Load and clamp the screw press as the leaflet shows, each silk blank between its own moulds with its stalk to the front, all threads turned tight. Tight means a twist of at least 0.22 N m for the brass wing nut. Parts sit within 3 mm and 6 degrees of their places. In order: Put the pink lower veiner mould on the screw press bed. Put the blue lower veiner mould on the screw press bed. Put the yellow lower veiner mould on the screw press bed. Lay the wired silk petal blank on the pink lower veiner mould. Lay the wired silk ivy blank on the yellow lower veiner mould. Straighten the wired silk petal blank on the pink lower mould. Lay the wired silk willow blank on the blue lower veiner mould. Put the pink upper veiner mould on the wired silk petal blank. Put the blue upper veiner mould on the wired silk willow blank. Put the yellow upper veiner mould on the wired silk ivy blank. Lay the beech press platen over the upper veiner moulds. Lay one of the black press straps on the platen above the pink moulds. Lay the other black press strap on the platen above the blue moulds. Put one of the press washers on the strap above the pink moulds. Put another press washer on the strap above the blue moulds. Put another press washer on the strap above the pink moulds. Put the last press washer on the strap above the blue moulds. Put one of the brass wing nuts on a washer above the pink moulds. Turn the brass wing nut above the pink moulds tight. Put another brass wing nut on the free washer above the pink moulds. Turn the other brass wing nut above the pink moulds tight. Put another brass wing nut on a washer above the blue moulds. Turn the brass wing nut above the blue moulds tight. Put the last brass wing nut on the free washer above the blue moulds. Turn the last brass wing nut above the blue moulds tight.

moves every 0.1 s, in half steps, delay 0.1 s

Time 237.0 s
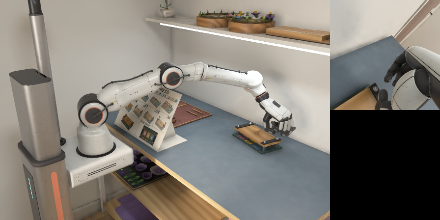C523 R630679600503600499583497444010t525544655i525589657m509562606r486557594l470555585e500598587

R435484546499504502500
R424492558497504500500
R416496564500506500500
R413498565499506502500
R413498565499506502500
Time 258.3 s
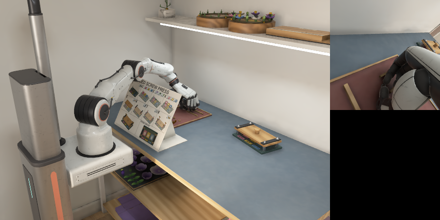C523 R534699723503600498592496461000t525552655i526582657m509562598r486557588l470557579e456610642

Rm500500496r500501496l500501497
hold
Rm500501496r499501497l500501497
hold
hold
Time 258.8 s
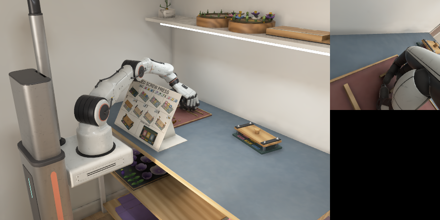C523 R534699723503600498592496461000t524552655i526581657m509563593r486558583l469559575e456610642

Rr500502499
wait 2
R497502498
R497496498
R497490498
R498480496
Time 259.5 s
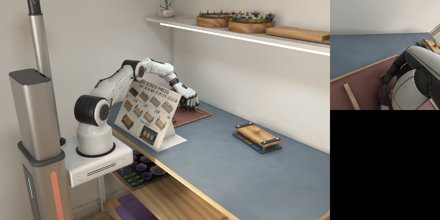C523 R534699723503600498592496461000t524552655i526581658m509563592r486560582l469559574e456610642

R500476497t500503499i500497498m500500501l501499501
R500484497m500500502r500499502l501499502
Rm500500503r500499503l501499503
Rt501502499m500500503
Rm500500503r500500502
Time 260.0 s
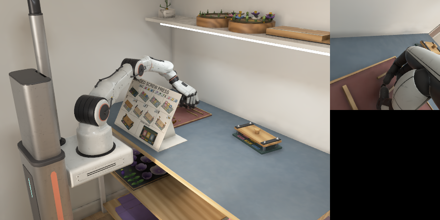C523 R534696723503600498592496461000t524552655i526581657m509563594r486559584l470558576e456608641

hold
hold
R501480496
R502458494
R508434483
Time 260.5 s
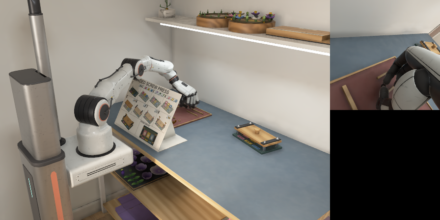C523 R534695723503600498592496461000t525552655i526581657m509563596r486559585l470558577e456607641

R515422471
R530430447
R545450424
R553474410
R556490407
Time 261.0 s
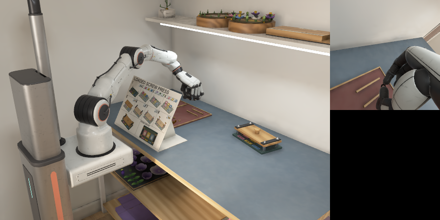C523 R541678712503600498592496462000t525552655i526581657m509563596r486559585l470558577e458590633

R557496405t500503498l500499501
R557498405t500504498r500500499l500499500
R556498407i501496498m500500499l500500499
R558498403m500500498r500501498l501501498
R557496405501502498500m500500497r499501497l501501498
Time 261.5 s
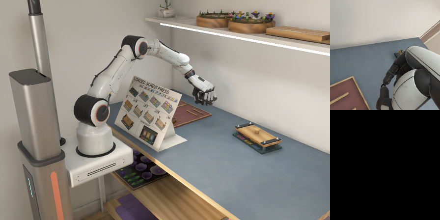C523 R556677686503600498592497462000t524552655i526581657m509563596r486559585l469557577e463576619

R557496405m500501497
R556498407l500501499
R557498405
R556498407
R556496407
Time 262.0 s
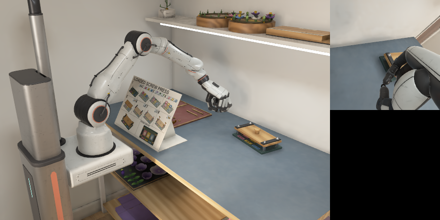C523 R574677658503600499592497461000t524552655i526581657m509564592r485560582l469559575e469569605

R555498404
R556498407
R554498408498502499500
R556498407
R556498407
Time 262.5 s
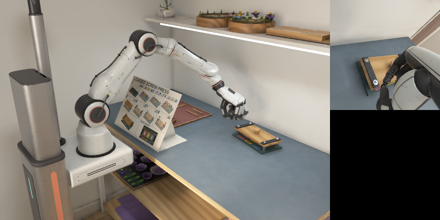C523 R588677635503600499592497461000t524552655i526581657m509564592r485560582l469559575e474568596

R556498407501502498500
R556498407
R557498405
R553500407
R551502413
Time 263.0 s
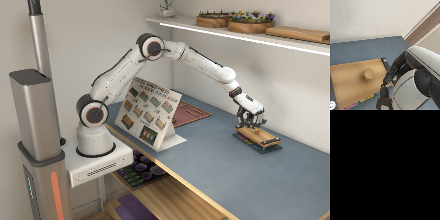C523 R604677609502600499592498460000t524552655i526581657m509564592r485560582l469559575e482570586

R544508425
R533518443
R518524466
R507524488
R500514497
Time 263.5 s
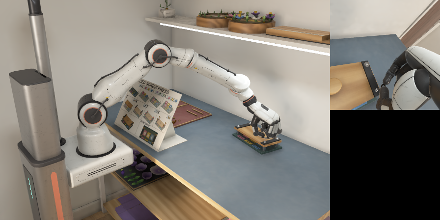C523 R614682591502600500592498460000t524552655i526581657m509564592r485560582l469559575e489575579

R497506500i500497499
Rt500503499m500499502r500500501l501499501
Rm500499503r500499502l501499502
Rm500499503r500499503
Rt501502499m500500503l501499502
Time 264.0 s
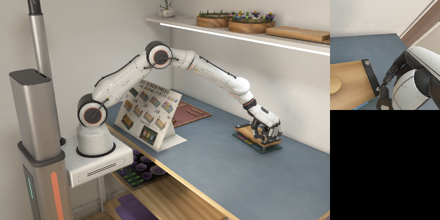C523 R615684590503600499591497460000t524552655i526581657m509562594r486559584l469558576e489576579

hold
hold
hold
R496496502
hold
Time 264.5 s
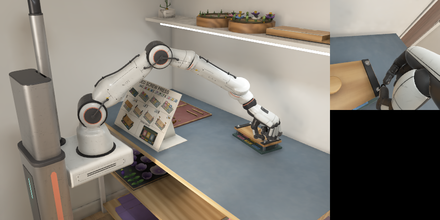C523 R615684590503600499591497460000t525552655i526581657m509562596r486559585l470557577e489576579

R499498502
hold
hold
R495500506
R495502514
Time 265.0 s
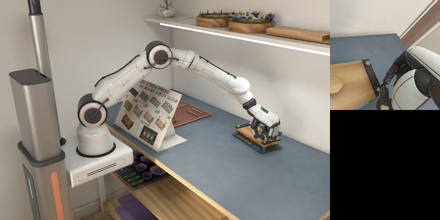C523 R615684591503600499591497460000t525552655i526581657m509562596r486559585l470557577e489576580

R497502510
R499504502
R500504497
R500504497
R498504499
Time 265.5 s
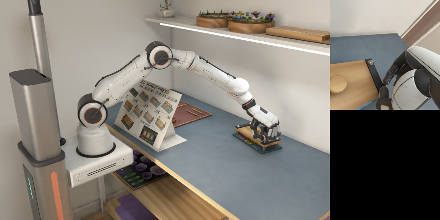C523 R615685592503600499591497460000t525552655i526581657m509562596r486559585l470557577e490577580

R497504500
R497504500
R497502500
Rt500502500i500498499
hold
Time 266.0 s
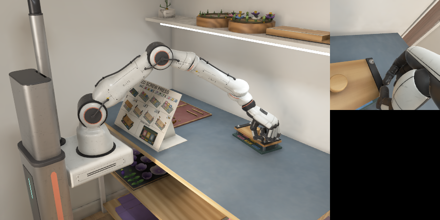C523 R614687592503600499591497460000t525553654i526579656m509562596r486559585l470557577e490578580

hold
Rt500502499m500500499
hold
Rt500501500m500500499
Rt500499500i500501500m500500501
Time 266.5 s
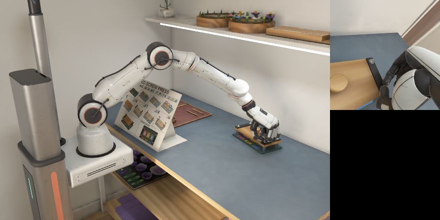C523 R614687593503600499591497460000t525554654i526578656m509562595r486559585l470557577e490578580

Rt500498500i500502500
Rt500497500i500503500
R497500500t500497500i499504500
Rt500494500i499507500m500500503r500500503l500500502
Rr500499506
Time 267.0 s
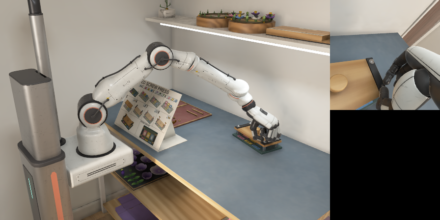C523 R614687593503600499591497460000t525551654i526582656m509562596r486559585l470557577e490578580

Rm500501505r500499507l500500502
Rm500500503r500498504l500500502
Rm500500503r500500503l500500502
Ri500501500m499500503l501500502
Rr500500501l501500502
Rm500500503l501500502
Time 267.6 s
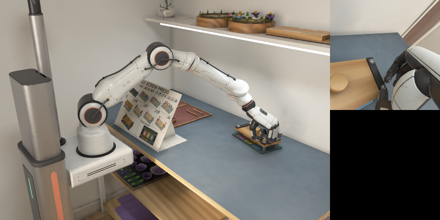C523 R614687593503600499591497460008t525546654i525588656m509562604r486557594l469557583e490578580

Rl500499502
R498490499i500499500
R498482499l501499501
R497474490
R496472485l501500501
R497478488
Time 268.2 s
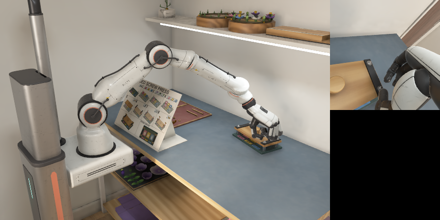C523 R614682591504600499591496460008t525546654i525588656m509562605r486557594l470556584e488575579

hold
R498498499
R498498499
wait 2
R492482504t500499500i500501500
R482470514500502500500
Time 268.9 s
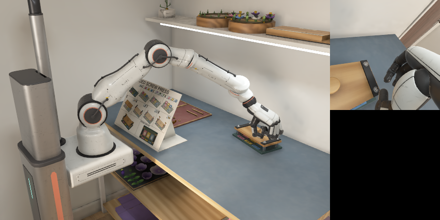C523 R614681590503600499591497460008t525546654i525588656m509562605r486557594l470556585e488574579

R461470535500504500500
R439484554500506500500
R424492568500508500500
R417496573499508502500
R416500574499508502500
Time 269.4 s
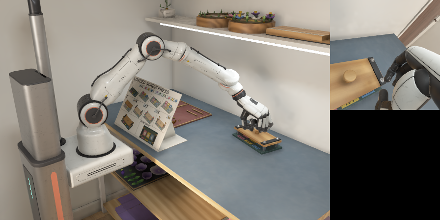C523 R600676603504600500589496455009t525545654i525588656m509562605r486557594l470556585e477566585

R415500576499510502500
R414500573499510502500
R415498576500510503500
R416500574500512503500
R416500574499512504500
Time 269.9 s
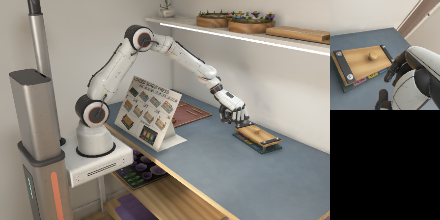C523 R577676624505600499584496446009t525545654i525588656m509562605r486557594l470556585e467561593

R416500574499512504500
R415500576500512503500
R417500573500512503500
R417500573500512503500
R416500574500512503500
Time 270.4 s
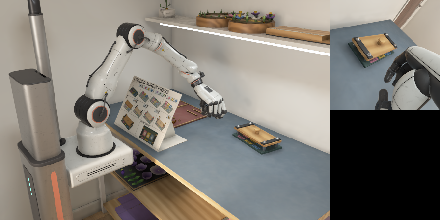C523 R555676644504600498577496436009t525545654i525588656m509562605r486557594l470556585e459560603

R416500574500512503500
R416500574500512503500
R414500573500512503500
R416500572500512503500
R417500573500512503500
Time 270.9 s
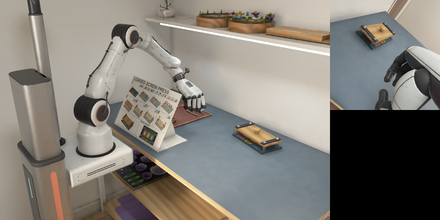C523 R534676663504600497570496428009t525545654i525588656m509562605r486557594l470556585e453563611

R416502574500510503500
R416502574500510503500
R419500571500510503500
R418500571502510501500
R416500574503510502500
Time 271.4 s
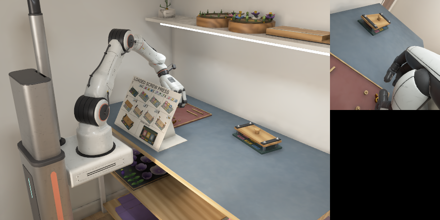C523 R512677683503600496562495421009t525545654i525588656m509562605r486557594l470556585e447570623

R419504571502510504500
R424518568500508503500
R429534561502508501500
R450550543502506501500
R472560524502504501500
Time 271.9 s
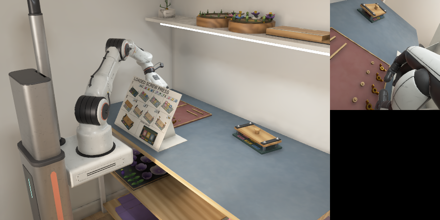C523 R488682704503600496553495416009t525545654i525588656m509562605r486557594l470556585e439587638

R488552509503502502500
R496536502503502502500
R500516497
R500506497
hold
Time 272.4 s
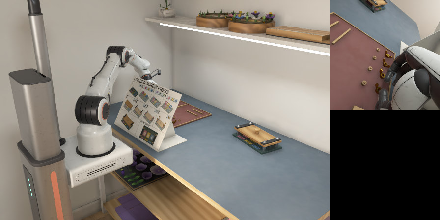C523 R486692707502600496551496414009t525545654i525588656m509562605r486557594l470556585e439592641

hold
hold
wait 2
R501498496
hold
hold
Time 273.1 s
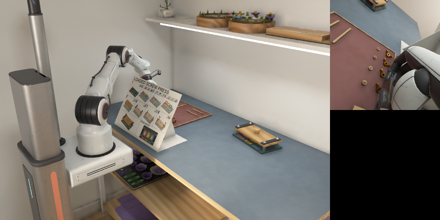C523 R486692706502600497552496414009t525545654i525588656m509562605r486557594l470556585e439592641

hold
R500506497
R500514500500498500500
R498518499
R498516499
R500512497502500501500
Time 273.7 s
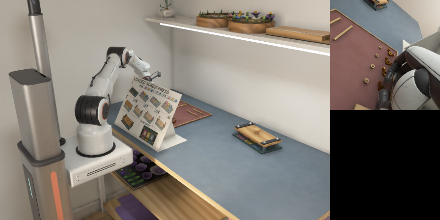C523 R486696707502600497552496415009t525545654i525588656m509562605r486557594l470556585e439594642

R500508497
hold
hold
hold
Rt500505500i500496500
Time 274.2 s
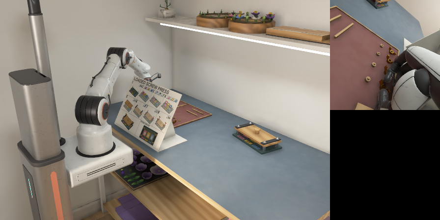C523 R486698707501600497552497415009t525545654i525588656m509562605r486557594l470556585e440594642

hold
Ri500496500
Rt500503500i500495500
hold
Rt500502500i501495500
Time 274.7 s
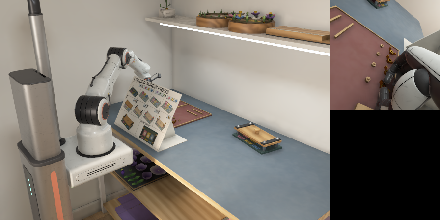C523 R486698707501600497552497415000t525551654i526582657m509562605r486557594l470556585e440594642

Rt500503500i501495500
Rt500503500i500499500
Rt500501499i500498499m500500499l500500499
Rt501504497i501495497m500500496r500500496l500500497
Rt501506496i502492495m500499495l501500496
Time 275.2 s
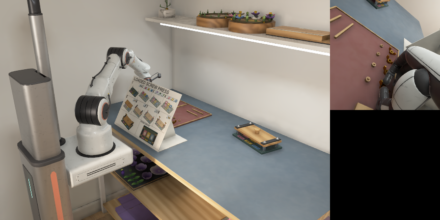C523 R486698707501600497552497415000t525551655i526581657m509562604r486557593l470556584e440594642

Ri501493496m500500495r500500496l501501496
R500496497t500508497i501492496m500500495r500500496l501501496
R500490497m500500496r500500496
R501480498m500500496r500501496l501501497
R501468498m500500496r500501496l500501497
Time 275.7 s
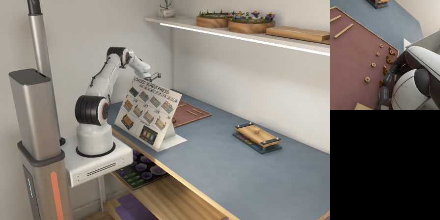C523 R486697707501600497552497415000t525551655i526581657m509562597r486557587l470557578e439594642

R500458497
R500452497m500500496r500501496l500501497
R500460497m500501496l500501497
R500480497
R500496497t501508496m500502498r499502498l500501498
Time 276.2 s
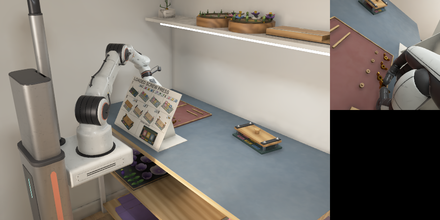C523 R486686707501600498552497415000t525551655i526581657m509563591r486558581l469559574e439589639

hold
hold
Rr500502499
hold
R500488497
R500472497
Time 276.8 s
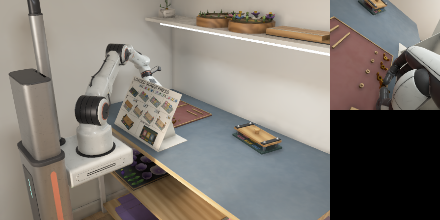C523 R486686707501600497552497415000t525551655i526581657m509564589r486561579l469560572e439589639

R501450496500498500500
R505428494500494500500
R517416488500490500500
R537414478500488500500
R558432466498486499500
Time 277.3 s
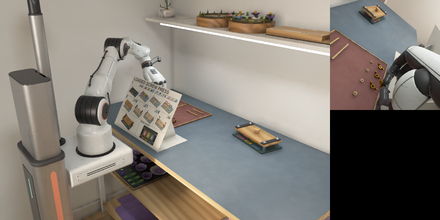C523 R489669705501600498557497418000t525551655i526580657m509564589r486561579l469560572e438582635

R577460458498484499500
R586484452500482500500
R591494449500482500500
R591496446498482499500
R590498448500482497500
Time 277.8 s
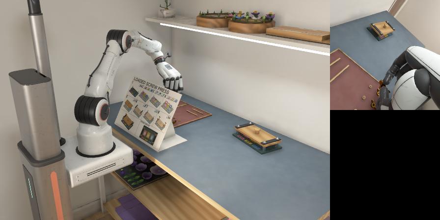C523 R512662693501600497570497429000t525551655i526581657m509564589r486561579l469560572e444571624

R589498449501482498500
R591496449501482498500
R593496447500482497500
R591498449500484497500
R591498449502484497500
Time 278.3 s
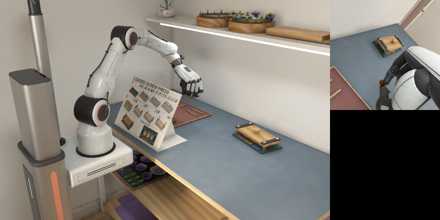C523 R539662678501600497582497443000t525551655i526581657m509564589r486561579l469560572e453565613

R591500449502486497500
R583498453500488497500
R574498458500490497500
R549498472502494497500
R521498486
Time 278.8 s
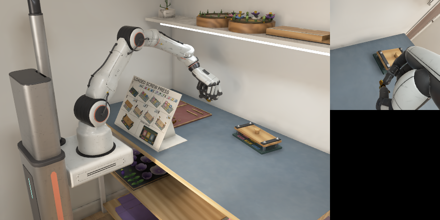C523 R560662667502600498588498453000t525551655i526581657m509564589r486561579l469560572e461565607

hold
hold
hold
hold
R500496497
R500488497e502492501
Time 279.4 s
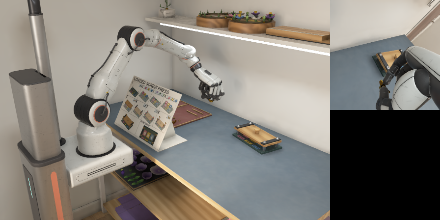C523 R560662667503600498588497453000t525551655i526581657m509564589r486561579l469560572e461564607

R500472497e502476501
R500456500e502464501
R498450499e500460500
R500452497e500460500
R500460497e502462501
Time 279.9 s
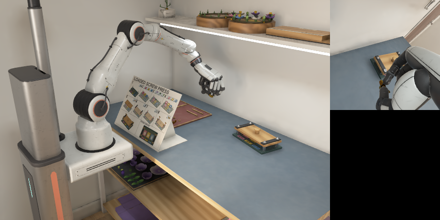C523 R560653667503600498588497453000t525551655i526581657m509564589r486561579l469560572e460557607

R500474497e504468505
hold
hold
hold
hold
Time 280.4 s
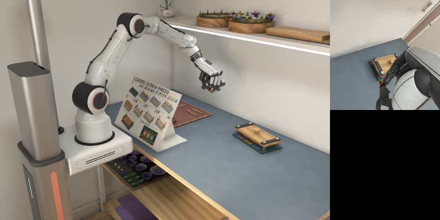C523 R561648667503600498588497453000t525551655i526581657m509564589r486561579l469560572e461551607

hold
B500496503
B500485511
B500472520
B500466524
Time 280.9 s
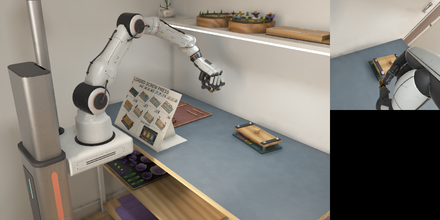C523 R560648667503600498589496455000t525551655i526581657m509564589r486561579l469560572e463551604

B500472520
B500485511
hold
hold
hold
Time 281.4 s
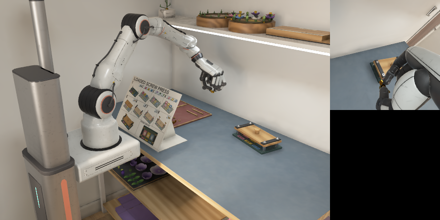C523 R561648666503600499591497459000t525551655i526581657m509564589r486561579l469560572e466551600

hold
hold
hold
hold
R516498490500498500500
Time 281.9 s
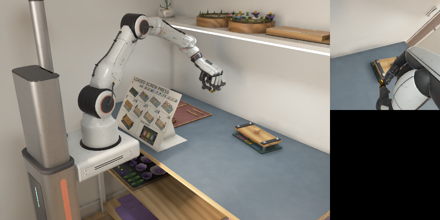C523 R561648666503600499591497459000t525551655i526581657m509564589r486561579l469560572e466551600

R534498482500496500500
R556504472500492500500
R574512464500486500500
R584524459503482500500
R589532456503480500500
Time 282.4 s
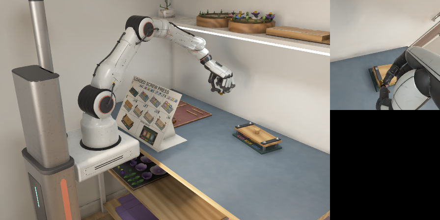C523 R578651659503600498595497468000t525551655i526581657m509564589r486561579l469560572e473554597

R589538456501480498500
R588540457503480497500
R588540457503480497500
R587536459503482497500
R574532464503486497500
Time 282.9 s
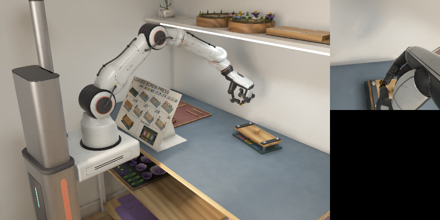C523 R600661649502600499599498485000t525551655i526581657m509564589r486561579l469560572e484560594

R559526469503490497500
R540520479501494496500
R522516490501496496500
R507508498
R501502498
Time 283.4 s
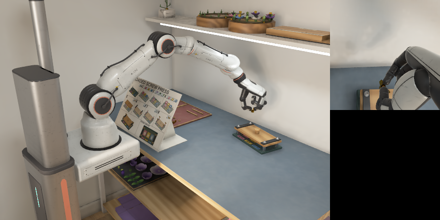C523 R612668643503600500600497493000t525551655i526581657m509564589r486561579l469560572e493568591

hold
hold
hold
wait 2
R496498502
hold
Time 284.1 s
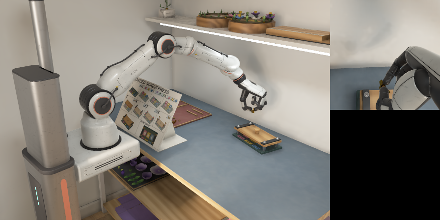C523 R612668643504600500600496493000t525551655i526580657m509564589r486561579l469560572e493569592

hold
hold
R498514499
R501532498
R501546498
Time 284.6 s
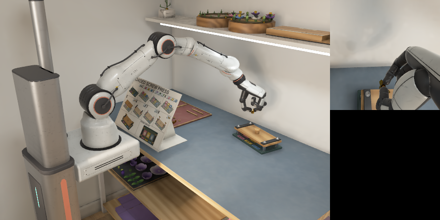C523 R612672643503600500600497493000t525551655i526580657m509564589r486561579l469560572e494570592

R501548498
R498542499
R500528500
R498512499
R498504499
